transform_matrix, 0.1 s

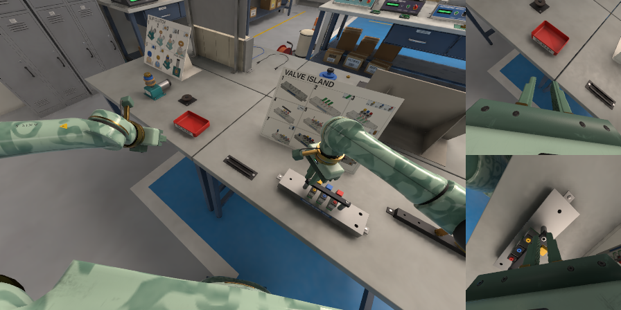R 471 -202 93, 0 0 -100, 92 39 0, 14. L 502 320 176, 64 1 -77, 0 -100 -1, 30. Base. Camera 136 11 600, 61 9 -78, 15 -99 0
right matrix: -0.394 0.919 -0.002 0.471 0.919 0.394 -0.002 -0.202 -0.001 -0.003 -1.000 0.093; gripper: 0.014
left matrix: 0.765 0.002 0.643 0.502 -0.003 -1.000 0.006 0.320 0.643 -0.006 -0.765 0.176; gripper: 0.030
base: 0.000 0.000 0.000

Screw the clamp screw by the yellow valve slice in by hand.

right matrix: -0.773 0.634 -0.002 0.472 0.634 0.773 -0.002 -0.202 0.000 -0.003 -1.000 0.098
left matrix: 0.765 0.004 0.644 0.502 -0.002 -1.000 0.008 0.320 0.644 -0.007 -0.765 0.176
